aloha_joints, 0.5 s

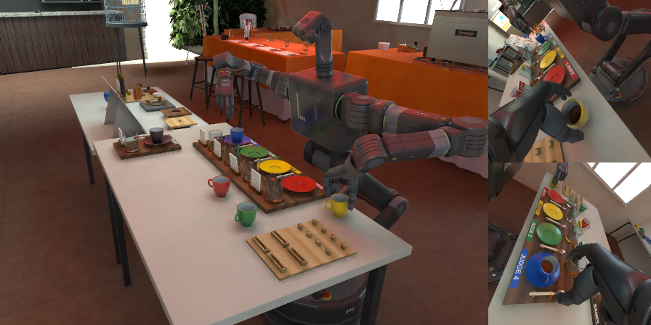R joints 112 97 -82 131 123 -76 -33, 300 -296 154, 0 0 -100, 36 93 0, 74, tips 14 2 124, 24 91 125, 6 92 126, -10 41 66, -21 39 59. L joints 95 109 -89 124 126 -79 -81, 246 376 56, 0 0 -100, 2 100 0, 78, tips 15 -1 124, 23 -95 126, 6 -94 125, -10 -40 66, -22 -39 60. Torso joints 188. Base. Camera 976 1143 622, -42 -81 -40, -89 46 1
[1.653, 1.902, -1.546, 2.167, 2.200, -1.384, -1.407, 0.82, 0.015, -0.001, 0.124, 0.023, -0.095, 0.126, 0.006, -0.094, 0.125, -0.010, -0.040, 0.066, -0.022, -0.039, 0.060, 1.954, 1.700, -1.430, 2.288, 2.144, -1.320, -0.570, 0.78, 0.014, 0.002, 0.124, 0.024, 0.091, 0.125, 0.006, 0.092, 0.126, -0.010, 0.041, 0.066, -0.021, 0.039, 0.059, 0.188, 0.000, 0.000, 0.000]

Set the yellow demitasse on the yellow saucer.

[1.643, 1.899, -1.564, 2.165, 2.190, -1.362, -1.422, 0.71, 0.015, -0.007, 0.124, 0.024, -0.090, 0.125, 0.006, -0.088, 0.125, -0.010, -0.040, 0.067, -0.021, -0.039, 0.059, 1.954, 1.700, -1.430, 2.288, 2.144, -1.320, -0.570, 0.77, 0.015, 0.002, 0.124, 0.024, 0.091, 0.125, 0.006, 0.092, 0.126, -0.010, 0.041, 0.066, -0.021, 0.039, 0.059, 0.188, 0.000, 0.000, 0.000]
